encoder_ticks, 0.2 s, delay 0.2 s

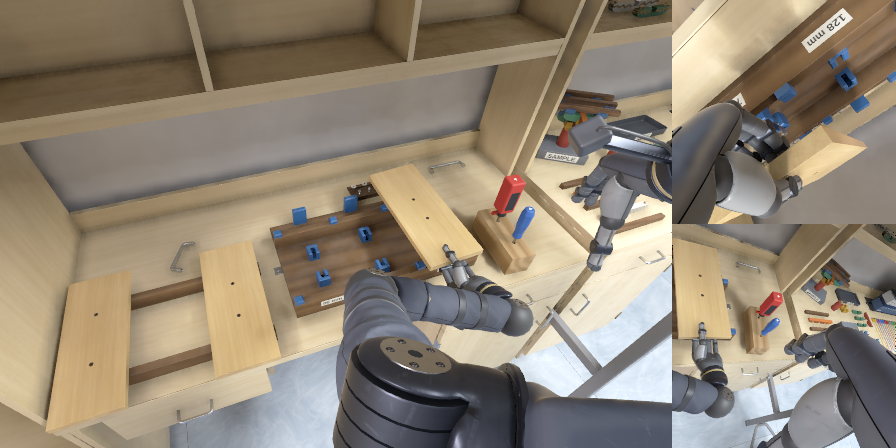R joints 128 12 -82 117 -85 97 -75, 361 41 1274, 0 0 -100, 100 0 0, 96, tips 15 -12 123, 21 106 124, 4 106 125, -13 107 122, -28 104 102. L joints 49 16 -92 81 -14 -100 -66, 588 171 912, 76 57 31, -25 -18 95, 11, tips 16 -37 124, 20 -63 125, 4 -63 124, -12 -62 121, -27 -64 108. Torso joints 772. Base. Camera -54 248 1624, 66 21 -72, 30 -95 1
3508,2189,1111,3378,1078,3148,1192,96,15,-12,123,21,106,124,4,106,125,-13,107,122,-28,104,102,2609,2233,999,2964,1892,906,1293,11,16,-37,124,20,-63,125,4,-63,124,-12,-62,121,-27,-64,108,772,0,0,2048

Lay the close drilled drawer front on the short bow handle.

3509,2188,1112,3379,1079,3148,1194,96,15,-12,123,21,106,124,4,106,125,-13,107,122,-28,104,102,2586,2124,1001,2775,1885,986,1320,0,18,-74,103,20,-41,117,4,-54,121,-12,-58,120,-27,-64,108,772,0,0,2048
